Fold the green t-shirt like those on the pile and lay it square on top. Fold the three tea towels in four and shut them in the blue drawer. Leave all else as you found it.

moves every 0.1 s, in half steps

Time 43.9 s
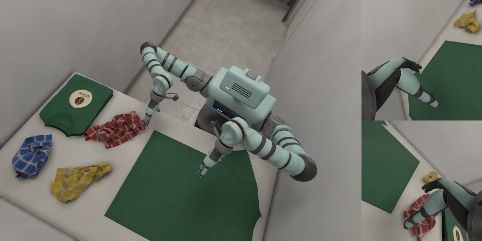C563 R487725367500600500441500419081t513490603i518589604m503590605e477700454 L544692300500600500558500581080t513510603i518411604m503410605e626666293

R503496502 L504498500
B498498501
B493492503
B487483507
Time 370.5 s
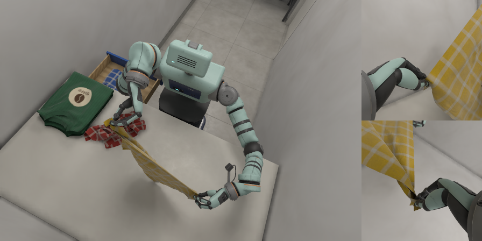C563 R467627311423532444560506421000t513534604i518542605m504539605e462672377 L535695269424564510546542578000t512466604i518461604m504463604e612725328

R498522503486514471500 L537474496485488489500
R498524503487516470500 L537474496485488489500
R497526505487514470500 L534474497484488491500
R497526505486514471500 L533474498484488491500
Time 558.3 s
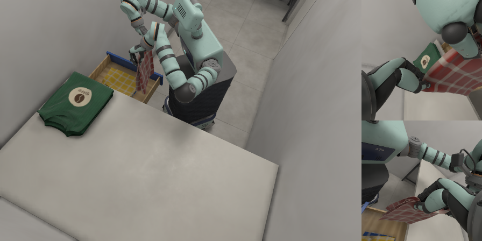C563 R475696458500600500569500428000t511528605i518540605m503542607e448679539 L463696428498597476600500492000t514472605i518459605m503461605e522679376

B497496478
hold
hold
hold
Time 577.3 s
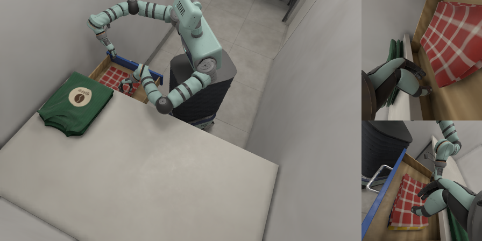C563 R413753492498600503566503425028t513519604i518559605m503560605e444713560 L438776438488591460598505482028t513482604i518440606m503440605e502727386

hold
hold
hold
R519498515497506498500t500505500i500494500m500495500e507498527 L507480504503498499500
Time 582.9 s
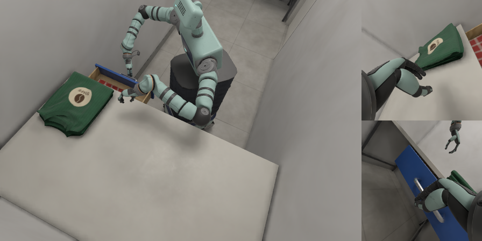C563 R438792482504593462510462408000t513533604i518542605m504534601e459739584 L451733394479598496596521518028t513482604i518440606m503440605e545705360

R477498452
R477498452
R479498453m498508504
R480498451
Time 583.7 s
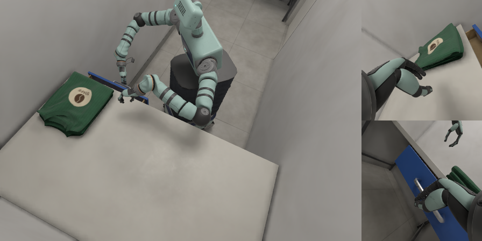C563 R430792464503593462510462408000t513533604i518542605m504533601e452742567 L451733394479598496596521518028t513482604i518440606m503440605e545705360

R482500459t501503499e491504456
R483498462
R484500468
R485500470
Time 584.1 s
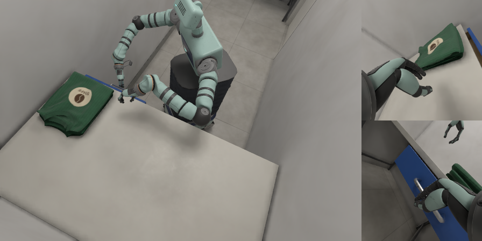C563 R427792457503593462510462408000t514533604i518542605m504533601e450743560 L451733394479598496596521518028t513482604i518440606m503440605e545704360

R486498471
R489500475
R490500481
R494500487
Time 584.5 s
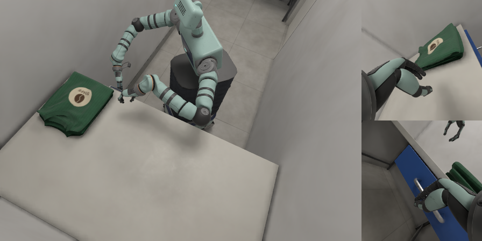C563 R426792454503593462509462408000t514533604i518542605m504533601e450743555 L451733394479598496596521518028t513482604i518440606m503440605e545704360

hold
hold
R494500490
R491498483
R490500481
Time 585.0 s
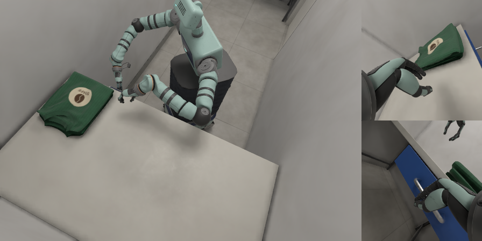C563 R425792453503593462509462408000t514533604i518542605m504533601e450744554 L451733394479598496596521518028t513482604i518440606m503440605e545704360

R490500481
R490500481
R490500481
R491500483
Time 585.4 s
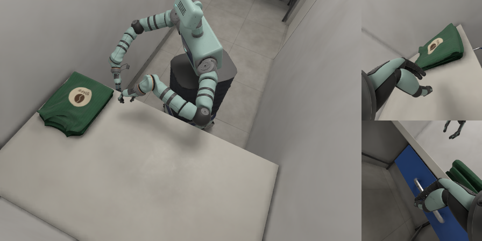C563 R424792449503593462509462408000t514533604i518542605m504533601e449744550 L451733394479598496596521518028t513482604i518440606m503440605e545704360

R493500484
R493500484
R493500484
R494500487
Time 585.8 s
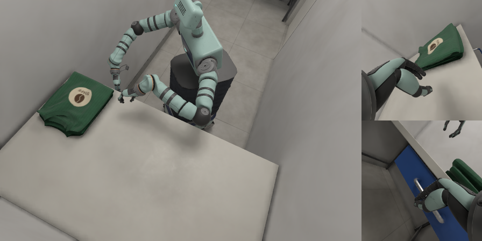C563 R423792447503593462510462408000t514533604i518542605m504531600e449744548 L451733394479598496596521518028t513482604i518440606m503440605e545704360

R494500487
R492500486i500498500
R491500488
hold
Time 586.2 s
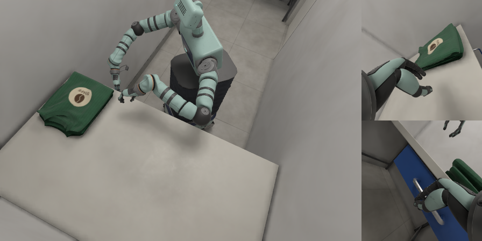C563 R423792447503592462510462408000t514533604i518542605m505528597e449744547 L451733394479598496596521518028t513482604i518440606m503440605e545705360

hold
R500502504t500503499
R506500517t499496500i500505501m496520509
R514498531t499482501i501518502m496530508
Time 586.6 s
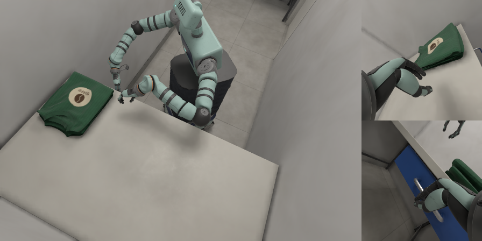C563 R423792449503593462509462408000t514532604i518544606m503539603e449744549 L450734394480598496596521518028t513482604i518440606m503440605e545705360

R522492545t500473500i501525501m497532505
R528480555t500477500i499521500m500529501
R530474564t500487499i499515498m501516498e502474564
R530468564t499495500m502507499
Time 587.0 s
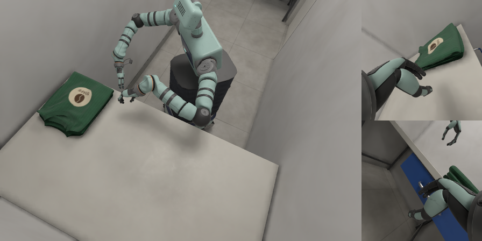C563 R429788461503593463509462408049t514508604i518569606m502571605e450740562 L451733394479598496596521518028t513482604i518440606m503440605e545704360

R528462563
R527456557i500501500
R524452551t500501500
R520450542m501499500
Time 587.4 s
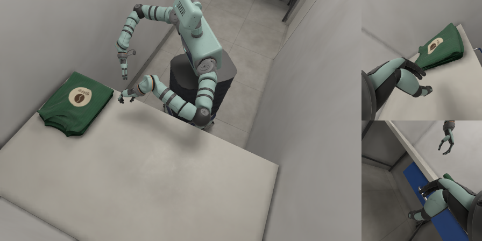C563 R434779473503593463509463408052t513507604i518571606m503571606e452732576 L451734394480598496596521518028t513482604i518440606m503440605e545704360

R518454533t500501500
R512460523
R508468514
R505482507
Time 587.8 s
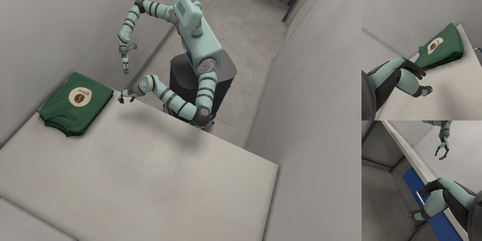C563 R436771477503593463509463408051t513508604i518571606m504571606e454726582 L451734394480598496596521518028t513482604i518440606m503440605e545704360

hold
hold
hold
hold
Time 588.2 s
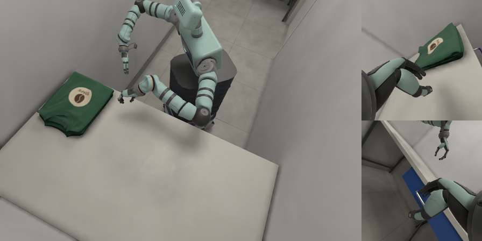C563 R436771477504593463509463408050t513508604i518571606m504571606e454726582 L451734394480598496596521518028t513482604i518440606m503440605e545704360

hold
hold
hold
hold
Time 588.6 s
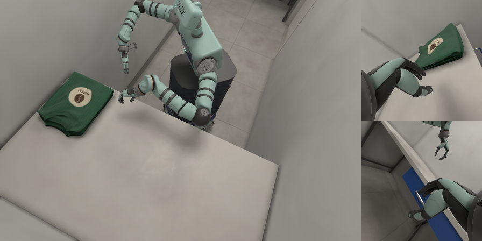C563 R436771477504593463509463408050t513508604i518571606m504571606e454726582 L451734394480598496596521518028t513482604i518440606m503440605e545704360

done
